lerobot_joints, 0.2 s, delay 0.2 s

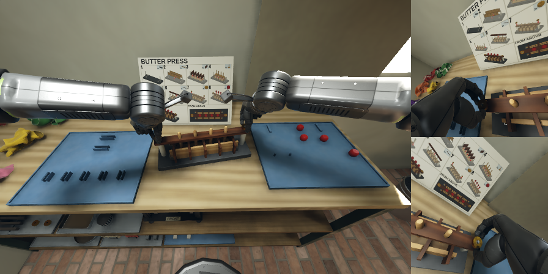R joints 117 29 -108 97 69 -65 74, 588 -90 122, 0 0 -100, 100 3 0, 27, tips 10 26 124, 24 68 125, 7 68 125, -10 43 56, -22 41 51. L joints 125 41 -116 117 70 -90 115, 501 217 122, 0 0 -100, -75 -66 0, 15, tips 12 -31 123, 24 -63 125, 6 -60 124, -10 -43 56, -22 -42 51. Torso joints 192. Base. Head 6 37. Camera 154 10 497, 69 8 -72, 10 -99 -1
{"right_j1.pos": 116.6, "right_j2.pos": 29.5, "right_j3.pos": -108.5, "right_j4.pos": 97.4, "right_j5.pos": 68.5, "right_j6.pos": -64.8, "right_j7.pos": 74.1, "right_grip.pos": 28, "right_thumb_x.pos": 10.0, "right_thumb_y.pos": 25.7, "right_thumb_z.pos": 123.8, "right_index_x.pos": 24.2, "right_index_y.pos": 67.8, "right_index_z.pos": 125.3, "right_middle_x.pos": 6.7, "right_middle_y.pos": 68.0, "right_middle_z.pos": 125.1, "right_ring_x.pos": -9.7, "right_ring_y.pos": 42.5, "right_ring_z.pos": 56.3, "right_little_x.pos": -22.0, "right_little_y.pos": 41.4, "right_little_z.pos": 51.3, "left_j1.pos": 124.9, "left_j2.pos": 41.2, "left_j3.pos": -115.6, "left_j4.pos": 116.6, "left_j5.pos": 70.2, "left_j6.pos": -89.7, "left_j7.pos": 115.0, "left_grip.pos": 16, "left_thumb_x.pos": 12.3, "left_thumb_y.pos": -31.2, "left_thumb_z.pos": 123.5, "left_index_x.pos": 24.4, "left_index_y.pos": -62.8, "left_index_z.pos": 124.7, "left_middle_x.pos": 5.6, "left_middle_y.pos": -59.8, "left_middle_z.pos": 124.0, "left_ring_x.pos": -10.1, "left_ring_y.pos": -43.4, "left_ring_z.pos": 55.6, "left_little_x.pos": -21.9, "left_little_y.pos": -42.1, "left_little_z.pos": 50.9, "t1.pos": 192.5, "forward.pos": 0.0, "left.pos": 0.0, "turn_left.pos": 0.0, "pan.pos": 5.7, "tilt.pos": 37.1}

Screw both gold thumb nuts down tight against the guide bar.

{"right_j1.pos": 116.6, "right_j2.pos": 31.2, "right_j3.pos": -108.9, "right_j4.pos": 97.4, "right_j5.pos": 70.4, "right_j6.pos": -60.0, "right_j7.pos": 66.1, "right_grip.pos": 37, "right_thumb_x.pos": 14.4, "right_thumb_y.pos": 22.0, "right_thumb_z.pos": 124.8, "right_index_x.pos": 23.3, "right_index_y.pos": 71.2, "right_index_z.pos": 125.3, "right_middle_x.pos": 6.6, "right_middle_y.pos": 71.7, "right_middle_z.pos": 125.1, "right_ring_x.pos": -9.7, "right_ring_y.pos": 40.5, "right_ring_z.pos": 63.3, "right_little_x.pos": -21.9, "right_little_y.pos": 40.3, "right_little_z.pos": 57.3, "left_j1.pos": 124.7, "left_j2.pos": 41.0, "left_j3.pos": -115.6, "left_j4.pos": 116.3, "left_j5.pos": 70.2, "left_j6.pos": -89.6, "left_j7.pos": 115.1, "left_grip.pos": 1, "left_thumb_x.pos": 22.3, "left_thumb_y.pos": -62.2, "left_thumb_z.pos": 109.5, "left_index_x.pos": 21.0, "left_index_y.pos": -45.7, "left_index_z.pos": 117.8, "left_middle_x.pos": 5.6, "left_middle_y.pos": -49.8, "left_middle_z.pos": 119.0, "left_ring_x.pos": -10.0, "left_ring_y.pos": -43.0, "left_ring_z.pos": 55.6, "left_little_x.pos": -21.5, "left_little_y.pos": -42.0, "left_little_z.pos": 51.0, "t1.pos": 193.5, "forward.pos": 0.1, "left.pos": 0.0, "turn_left.pos": 0.0, "pan.pos": 5.7, "tilt.pos": 37.2}
